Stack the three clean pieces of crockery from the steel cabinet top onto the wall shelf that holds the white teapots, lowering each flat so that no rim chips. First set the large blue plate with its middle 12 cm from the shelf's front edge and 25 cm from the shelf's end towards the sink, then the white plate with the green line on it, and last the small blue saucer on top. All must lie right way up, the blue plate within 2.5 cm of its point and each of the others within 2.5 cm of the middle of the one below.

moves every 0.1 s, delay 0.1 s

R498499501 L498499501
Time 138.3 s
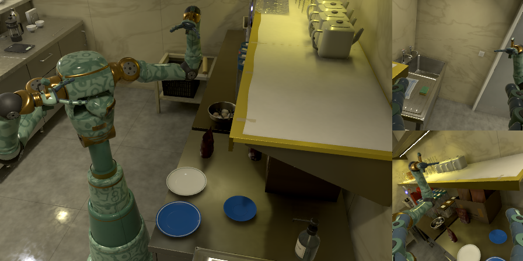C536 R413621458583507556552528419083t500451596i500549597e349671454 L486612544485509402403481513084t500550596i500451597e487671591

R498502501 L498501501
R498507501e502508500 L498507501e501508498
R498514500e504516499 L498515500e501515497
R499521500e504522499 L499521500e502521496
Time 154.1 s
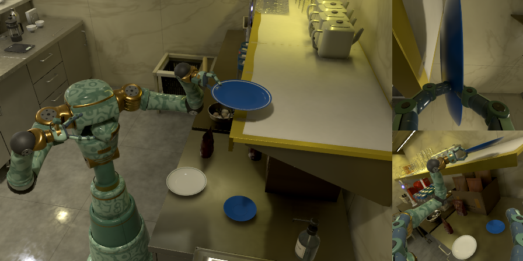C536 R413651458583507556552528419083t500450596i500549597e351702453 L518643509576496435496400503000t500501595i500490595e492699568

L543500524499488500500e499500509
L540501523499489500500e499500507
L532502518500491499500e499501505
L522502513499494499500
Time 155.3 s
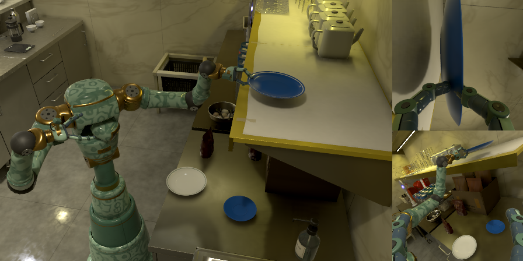C536 R413651458583507556552528419083t500450596i500549597e351702453 L544645522589497454497400501000t500500594i500489595e492698574

L498512501502500503500
L498509501502500504500
L498505501502500504500
L497503500502500504500
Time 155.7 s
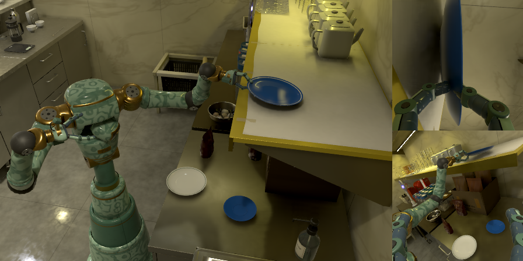C536 R413651458583507556552528419083t500450596i500549597e351702453 L544650522589505454504400498000t500500594i500489595e491699576

L498501500503500505500
L498501500503500506500
L498501501504500507500
L498502501504500509500
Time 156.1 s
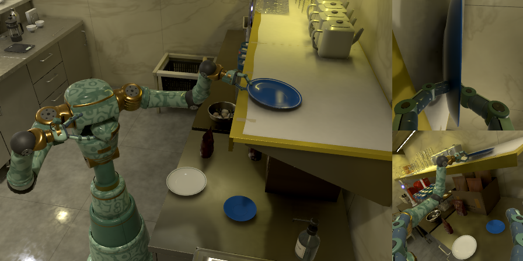C536 R413651458583507556552528419083t500450596i500549597e351702453 L544651522588515455513401493000t500499594i500489595e492697575

L499502500505500510500i500532480
L499502500506500511500
L499502500506500512500
L499501500506500512500t500479476i500534478
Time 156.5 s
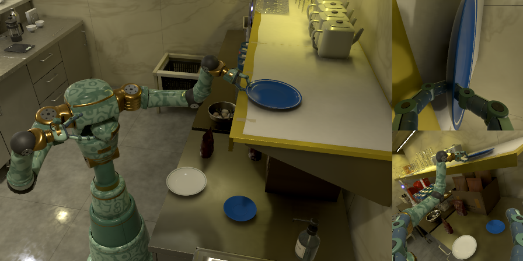C536 R413651458583507556552528419083t500450596i500549597e351702453 L545653522584533457529406485000t500497592i500488596e493693571

L499501500506500512500
Re501501500 L499500500506500512500t500480478i500535476e500482492
L498499500505500510500
L498499502504500507500t500481480i500535475e499487496
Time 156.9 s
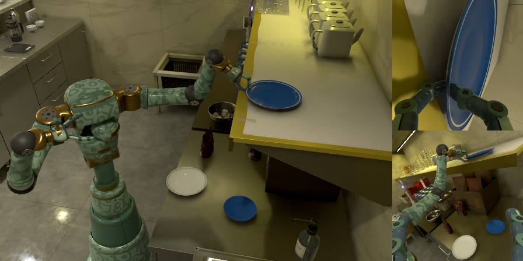C536 R413651458583507556552528419083t500450596i500549597e351702453 L545654522576552461546414476000t500496591i500488596e493687566

L498499501502500505500
L498499501501500502500
hold
hold
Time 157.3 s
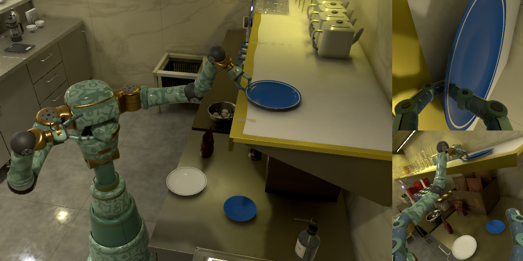C536 R413651458583507556552528419083t500450596i500549597e351702453 L545654522573558462551418473000t500495590i500488596e493683565

Lt500482482i500535474
hold
hold
L497498501
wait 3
L498499501500500500500t500490492i500521490
Lt500499500i500501500
L498499500t500502500i500498500
Lt500504500i500497500
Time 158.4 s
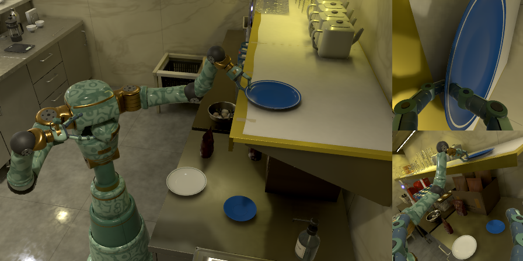C536 R413651458583507556552528419083t500450596i500549597e351702453 L544654522573558462551418473000t500497592i500486597e493683565

Lt500512502i500496500
Lt500514504
Lt500513503i500498499
Lt500508502
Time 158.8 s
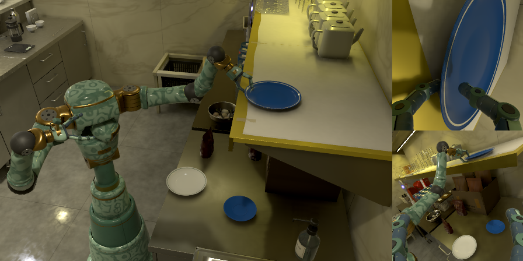C536 R413651458583507556552528419083t500450596i500549597e351702453 L545654522573558462551418473016t500508594i500482597e493683565

L497498502500500501500t500505502i500502500
L495497503501500503500t500503501
L490496505i500504501e500493504
L484496508i500503500e500495513
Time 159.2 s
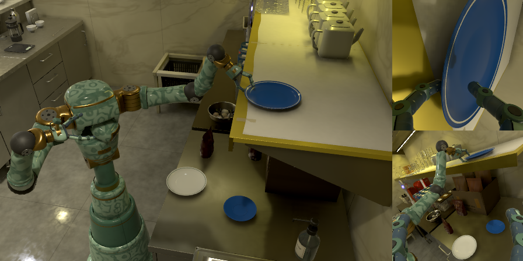C536 R413651458583507556552528419083t500450596i500549597e351702453 L543654522571560463553420472022t500515596i500483597e492682564

L475498511499500498500e500502519
L466500510497501495500e499510525
L461506499495502494500e499512521
L462515482495504496500e500514510
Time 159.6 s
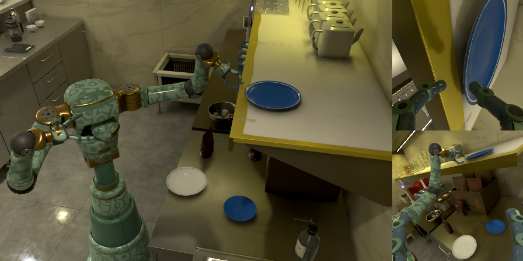C536 R413651458583507556552528419083t500450596i500549597e351702453 L532654526574555461549417474020t500515596i500485597e492683573

Re501500500 L467525470495505498500e501515500
L471532467496504500500
L475538471497502502500
L478542476499501504500
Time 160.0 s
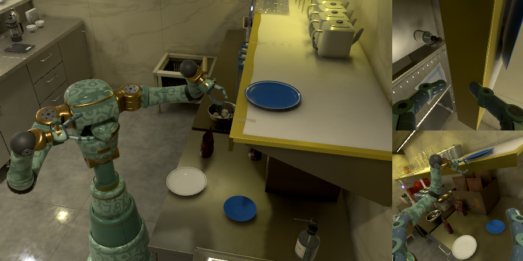C536 R413651458583507556552528419083t500450596i500549597e351702453 L518666513572551453546414477020t500515596i500485597e492689576

L481545480500500504500
L482548483499499504500
L483550486499499503500
L483550489500499502500
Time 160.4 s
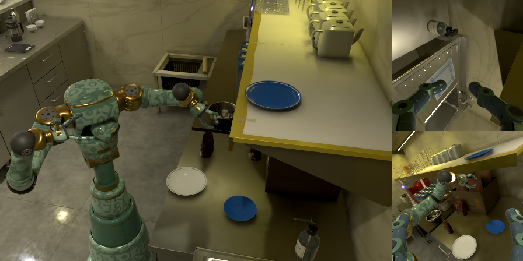C536 R412651458583507556552528419083t500450596i500549597e351702453 L511686504570554453551416479020t500515596i500485597e492696576

L483550492500499502500
L484551495
L484552499499499501500
L483551502
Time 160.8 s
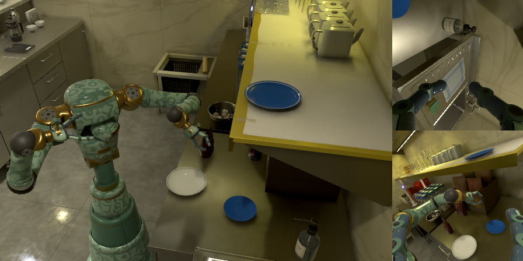C536 R412651458583507556552528419083t500450596i500549597e351702453 L504709501569556454553418480020t500515596i500485597e490703579

L482550505500498501500
L482550508
L481550512500498500500
L480549515500498499500
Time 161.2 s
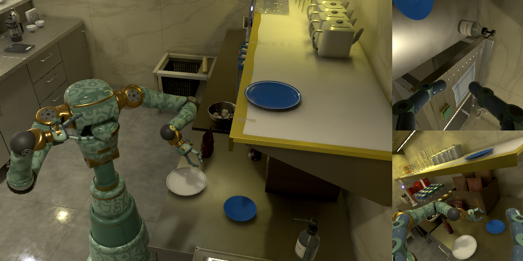C536 R412651458583507556552528419083t500450596i500549597e351702453 L496731503569556455554418481020t500515596i500485597e488710582

L479547518501498499500
L478545521
L476542525501499499500
L475539529
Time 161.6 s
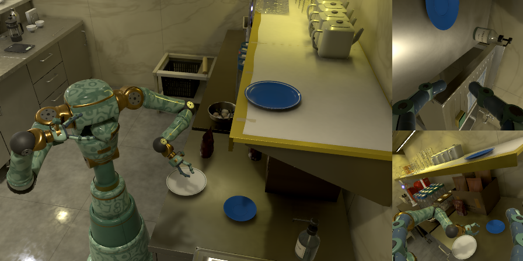C536 R412651458583507556552528419083t500450596i500549597e351702453 L487752512571556457554418482020t500515596i500485597e483717586

L474536532501499500500
L473533534502499500500
L472530536502500499500
L471527538502501499500
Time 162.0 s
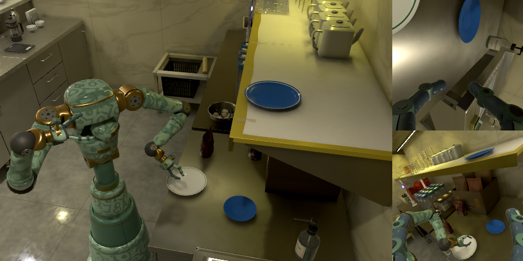C536 R412651458583507556552528419083t500450596i500549597e351702453 L476767525572556459554418481020t500515596i500485597e478722592

L472525540502501500500
L473524541502501500500
L474522543503502500500
L474520545503503500500
